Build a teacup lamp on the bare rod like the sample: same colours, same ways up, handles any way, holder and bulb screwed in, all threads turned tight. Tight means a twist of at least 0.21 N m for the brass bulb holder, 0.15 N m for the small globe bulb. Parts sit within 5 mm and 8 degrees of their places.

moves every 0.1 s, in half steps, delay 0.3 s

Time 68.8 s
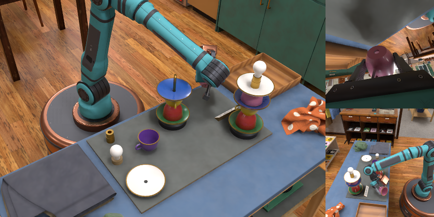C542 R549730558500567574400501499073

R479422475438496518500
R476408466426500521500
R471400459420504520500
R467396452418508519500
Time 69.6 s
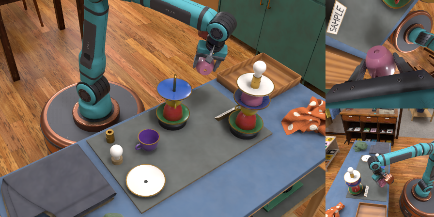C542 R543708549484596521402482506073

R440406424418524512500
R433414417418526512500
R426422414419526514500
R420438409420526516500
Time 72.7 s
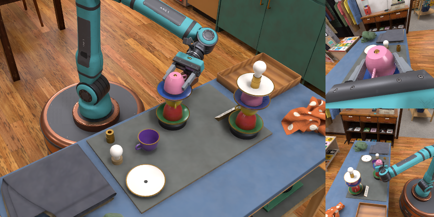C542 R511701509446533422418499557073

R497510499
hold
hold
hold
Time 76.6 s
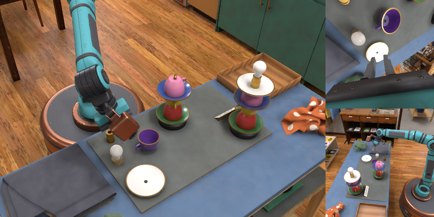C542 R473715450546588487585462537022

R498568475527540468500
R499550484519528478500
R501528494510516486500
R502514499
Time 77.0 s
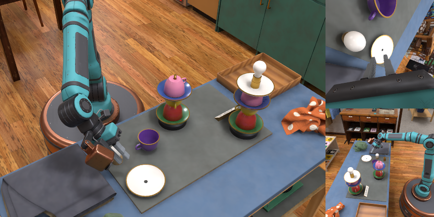C542 R470730441563576484577436498022

R503504501501504497500
hold
R501498502500500500500
hold
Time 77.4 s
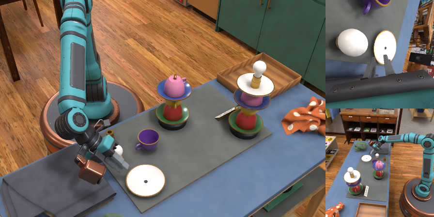C542 R470737439568571482569429483022

hold
hold
hold
hold
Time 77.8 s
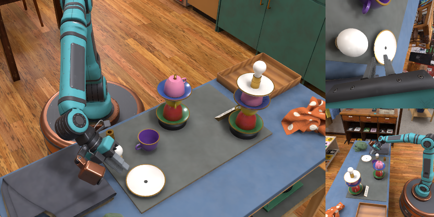C542 R470737439569571482568429482022

R502496503
R503496505
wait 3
R508516502
R514534500
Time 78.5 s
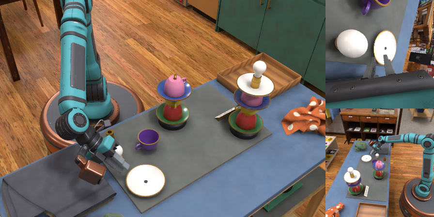C542 R471737439569571482568429482022

R521540499
R521532499
R521516499500500500500
R519506497
R515500498
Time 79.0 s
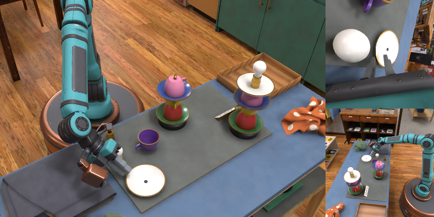C542 R473742439569571482568429482022

hold
hold
R501498502
R501498502500500500478
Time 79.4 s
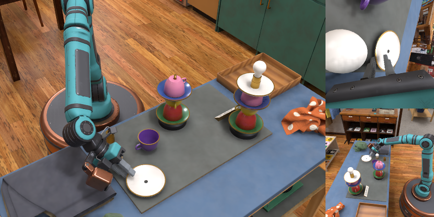C542 R476744438569571482568429482022

hold
hold
hold
hold
hold
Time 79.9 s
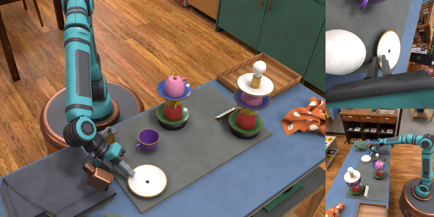C542 R476744438569571482568429482005

R499488503500500496500
R498470504496500486500
R495452503494500475500
R493440504492500469500
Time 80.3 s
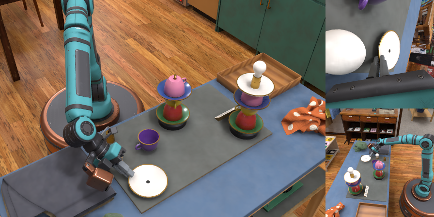C542 R476744438569570482568429482005

R493438504491500468500
R495440503491500468500
R495452503493502474500
R497470502
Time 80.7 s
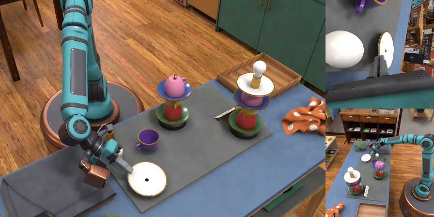C542 R476738438577561481559421484003

R499484503497500492500
hold
hold
R499496503499500498500
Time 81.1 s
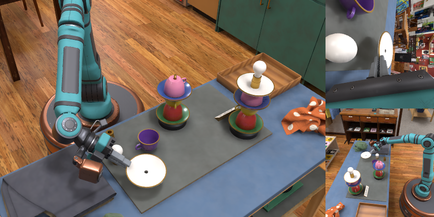C542 R475730438585548478546412487003

hold
hold
R501474516499496498500
R500450533496490498500
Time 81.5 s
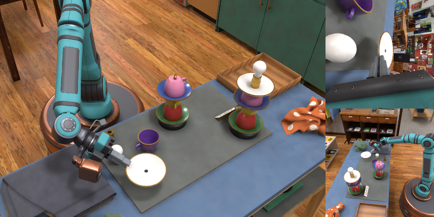C542 R475730438586547478545412488003

R503416560495482496500
R507396581492476495500
R516384599494472494500
R525384610497468495500
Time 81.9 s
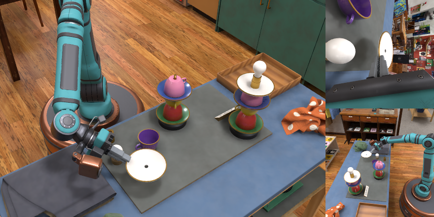C542 R474725441587546480545411490003

R536388619500466496500
R542394625500462496500
R549400632501460497500
R553406635502458499500
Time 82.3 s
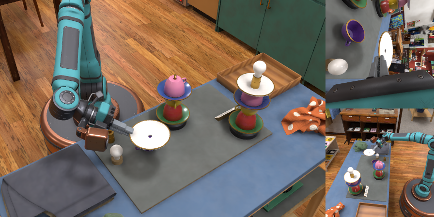C542 R477707457590544493544410500003

R558418639500460500500
R560432639498464501500
R563452636498472501500
R560474623498478501500
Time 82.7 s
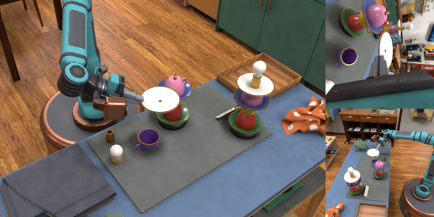C542 R485690479589543514542410510003

R546500594500484500500
R530516562502490499500
R515518531502494499500
R507512515
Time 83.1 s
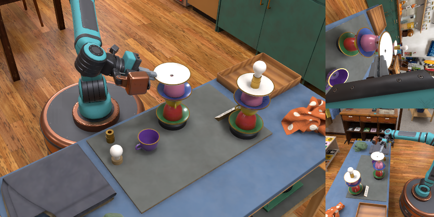C542 R495683500585544528541410518003

R503504508
hold
hold
hold
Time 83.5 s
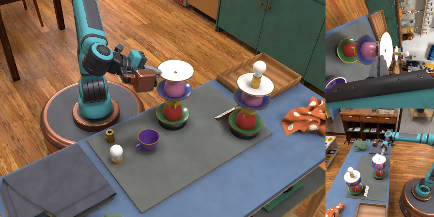C542 R498686506584544531540410519003

hold
hold
hold
R498498501
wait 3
R499498503
R499502503502500499500
R499506503
R498510501
R498512501
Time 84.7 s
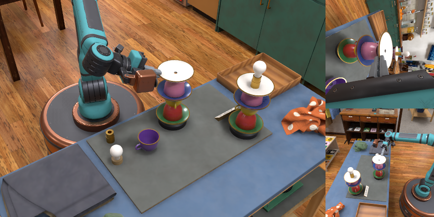C542 R498687506584544531540410519003

R498512501
R499512503
R499512503
R499512503
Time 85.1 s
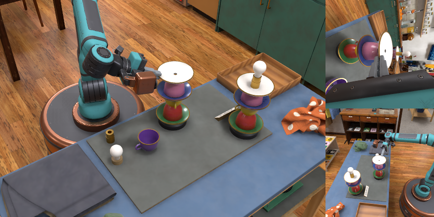C542 R498688506584544531540410518003

R499510503
R499506503
R499504503
hold
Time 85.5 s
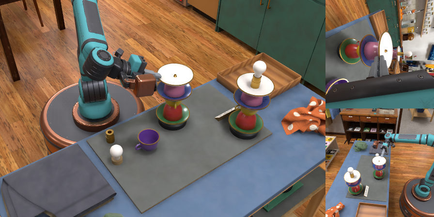C542 R498691506584544531540410518003

hold
hold
hold
hold
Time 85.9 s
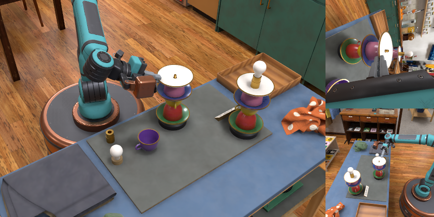C542 R498692506584544531540410518003

R499498503500500500513
R496498500
R477494493
R455490486497498502500
R436500477484494512500
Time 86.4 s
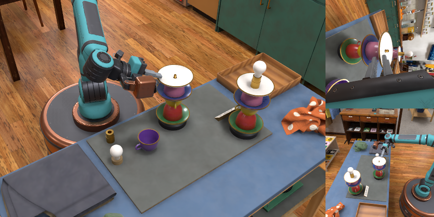C542 R498692506584543531540410518016

R423516473470488524500
R420538468456482535500
R419556462447476543536
R421568458443470548500
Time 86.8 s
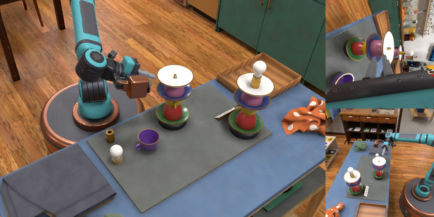C542 R491692503582548531543412523016

R422574455442464551500
R422576455446460553500
R424576456449454554500
R427574456455450555500
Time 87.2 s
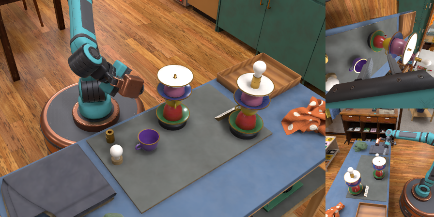C542 R477702497564574523556436553051

R429572455461446554500
R433566458467446552500
R440560462472450549500
R454546472480460539500
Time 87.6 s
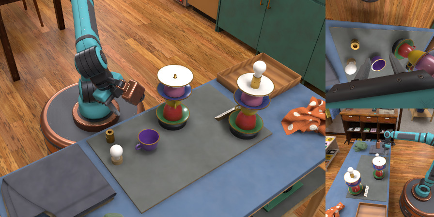C542 R464715489533594511552472581052

R468532483488470529500
R482518490493482519500
R490508495496490509500
hold
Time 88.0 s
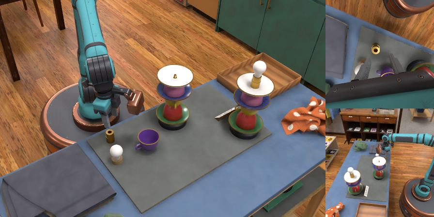C542 R455725483506600502531496595052

hold
hold
hold
hold
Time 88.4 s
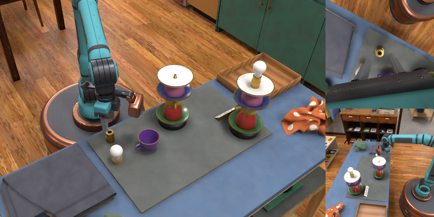C542 R453727481500600500525500597052

R499520503
R499542503
R499558503
R501560502498500501500
R500552500
R499542503
R499526503
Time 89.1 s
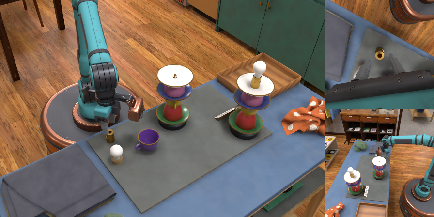C542 R453732482500600501526499597052

R499512503
hold
hold
R501496502500500500460
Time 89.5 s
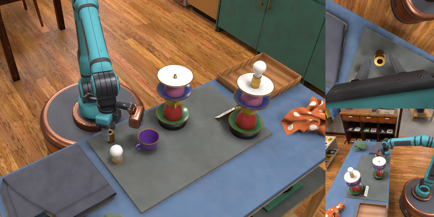C542 R453740482500600500526500597052

R501496502500500500460
R499498503500500500460
R498498501500500500472
hold
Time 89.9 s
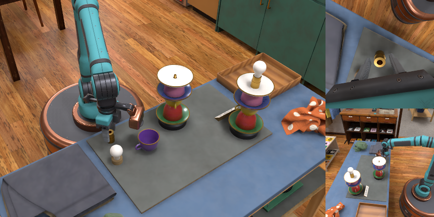C542 R453741482500600500525500597049

hold
R501484502
R501460502
R499440503
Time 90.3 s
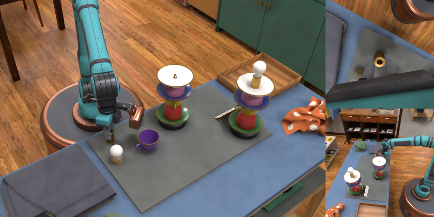C542 R453741481500600500526500597028

R499434503
R499446503
hold
hold
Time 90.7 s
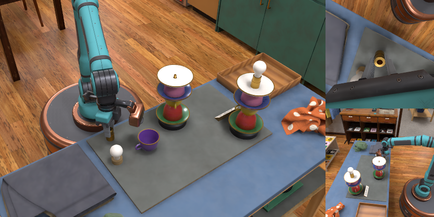C542 R453736481500600500525500597028

hold
hold
R502476515500486500500
R509454530497472499500
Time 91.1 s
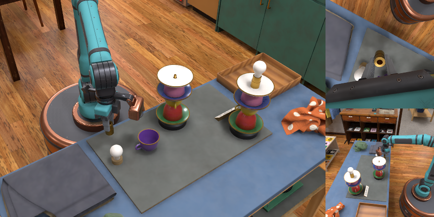C542 R453730482500600500525500597028

R518424550497452499500
R527404561494438499500
R538390566494428499500
R546386565494424499500
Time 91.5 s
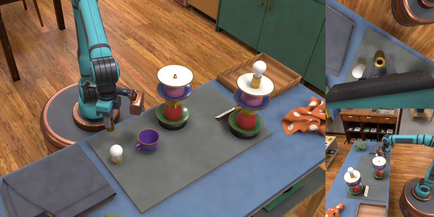C542 R454725484500600499516501599028

R556388562496422500500
R564392556498420501500
R573396551498418501500
R580402544498418501500
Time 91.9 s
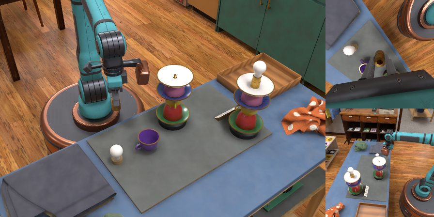C542 R460708495501600496475504597028

R587410539498418501500
R594416535499420503500
R602426530501420502500
R608436524502420503500
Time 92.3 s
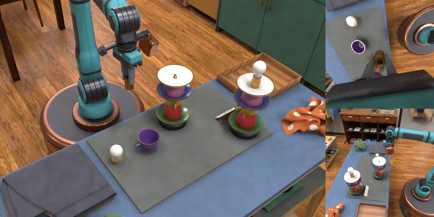C542 R473691503502600495433505574028

R613450521502420503500
R616464518503420505500
R612490516505424504500
R600512515505432504500
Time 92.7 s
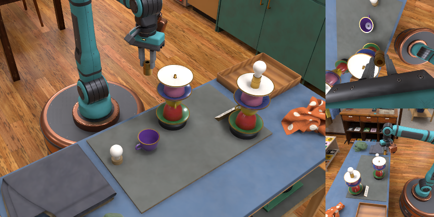C542 R490678508502600496406503535028

R571528511504450502500
R543530508503468501500
R519524504
R508514502500492500500
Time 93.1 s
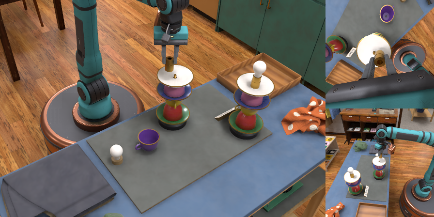C542 R508678510500600499400500492028

R501506502
hold
hold
hold
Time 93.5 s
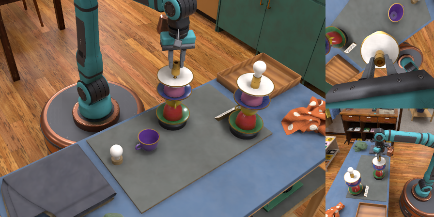C542 R512682511500600500402500482028

hold
hold
hold
R496498500
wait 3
R498496501
hold
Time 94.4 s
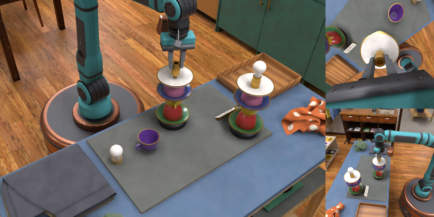C542 R512682511500600500402500482028

hold
R498500501
R499504503
R499508503
R499510503
R497510502
R498510501
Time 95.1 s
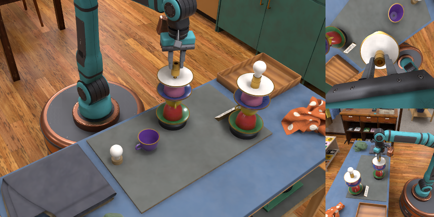C542 R512682511500600500402500482028

R498508501
R498510501
R498508501
R498496501
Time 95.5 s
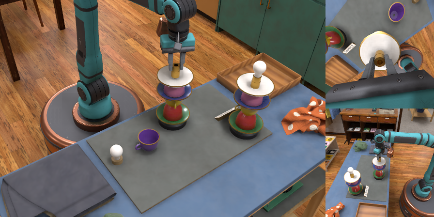C542 R512685511500600500402500482028

hold
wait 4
R498498501500546500500
R498498501500590500500
R498498501500624500500
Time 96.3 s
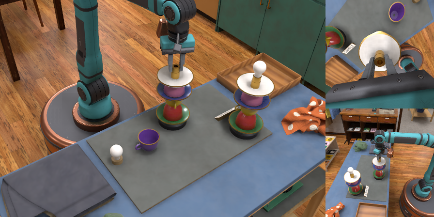C542 R512685511500600500402500482028

R498498501500632500500
R498498501500636500500
R498498501500636500500
R498498501500636500500
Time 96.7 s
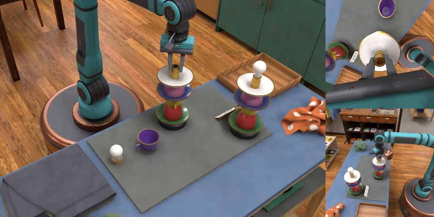C542 R512685511500600500402500522028

R498498501500636500500
R498498501500618500500
R498498501500590500500
R498498501500564500500
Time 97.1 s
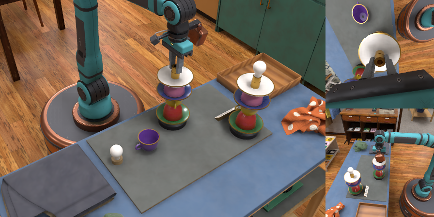C542 R512685511500600500447500585028

R498496501500552500500
R498496501500548500500
R498496501500546500500
R498498501500560500500
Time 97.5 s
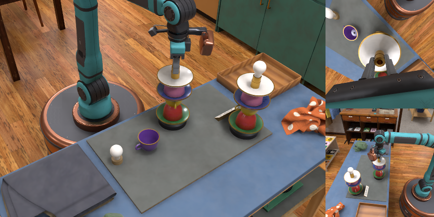C542 R512685511500600500503500600028

R498498501500586500500
R498498501500614500500
R498498501500628500500
R498498501500634500500
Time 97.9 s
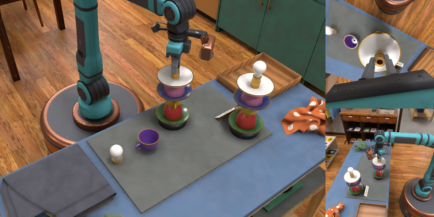C542 R512685511500600500533500595028

R498498501500636500500
R498498501500630500500
R498498501500604500500
R498498501500576500500
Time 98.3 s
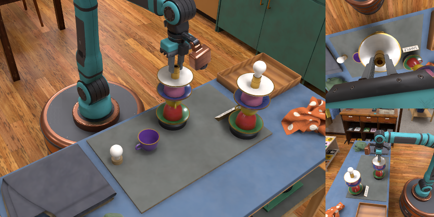C542 R512686511500600500586500552028

R498498501500558500500
R498496501500550500500
R498496501500546500500
R498496501500548500500
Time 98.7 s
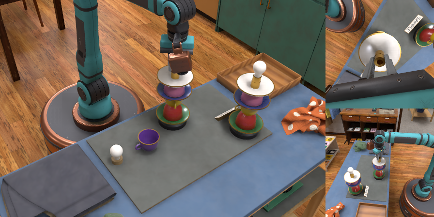C542 R512686511500600500599500489028

R498498501500572500500
R498498501500602500500
R498498501500624500500
R498498501500632500500
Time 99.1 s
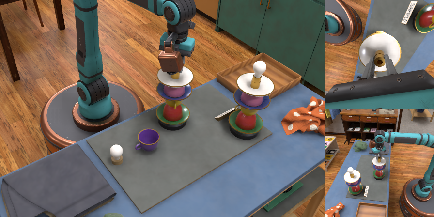C542 R512686511500600500592500461028

R498498501500614500500
R498498501500586500500
R498498501500562500500
R498496501500552500500
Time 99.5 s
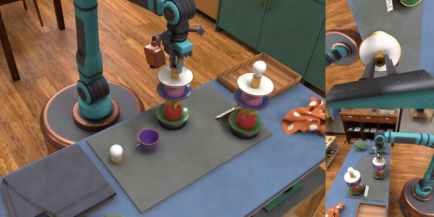C542 R512686511500600500550500413028

R498496501500548500500
R498496501500546500500
R498498501500562500500
R498498501500590500500
